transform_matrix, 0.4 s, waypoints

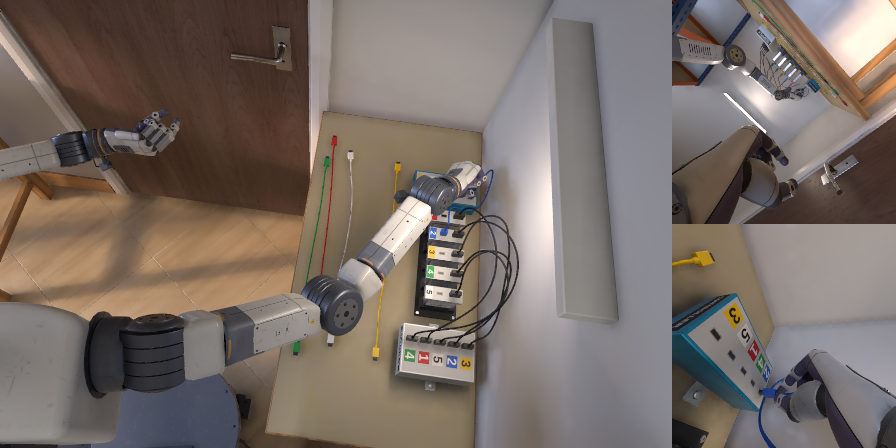R 488 -871 890, -12 -66 -74, 96 -27 9, 0, tips 16 43 123, 17 53 124, 7 45 64, -10 43 56, -22 41 52. L 633 -149 1009, 73 -67 11, 67 74 1, 11, tips 15 -29 124, 15 -65 126, 6 -43 74, -10 -40 66, -22 -39 59. Base. Camera -75 -458 2000, 40 -6 -91, -5 -100 4
right matrix: 0.259 0.958 -0.120 0.488 0.696 -0.271 -0.665 -0.871 -0.669 0.088 -0.738 0.890; gripper: 0.000; thumb: 0.016 0.043 0.123; index: 0.017 0.053 0.124; middle: 0.007 0.045 0.064; ring: -0.010 0.043 0.056; little: -0.022 0.041 0.052
left matrix: 0.084 0.674 0.734 0.633 -0.068 0.739 -0.671 -0.149 -0.994 0.007 0.108 1.009; gripper: 0.011; thumb: 0.015 -0.029 0.124; index: 0.015 -0.065 0.126; middle: 0.006 -0.043 0.074; ring: -0.010 -0.040 0.066; little: -0.022 -0.039 0.059
base: 0.000 0.000 0.000

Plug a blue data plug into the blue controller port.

right matrix: 0.255 0.957 -0.137 0.488 0.693 -0.280 -0.665 -0.871 -0.675 0.074 -0.734 0.884; thumb: 0.016 0.052 0.120; index: 0.018 0.044 0.121; ring: -0.011 0.043 0.056; little: -0.021 0.041 0.052
left matrix: 0.084 0.675 0.733 0.634 -0.070 0.738 -0.671 -0.149 -0.994 0.005 0.109 1.009; gripper: 0.010; thumb: 0.015 -0.028 0.125; index: 0.015 -0.066 0.125; little: -0.021 -0.039 0.058
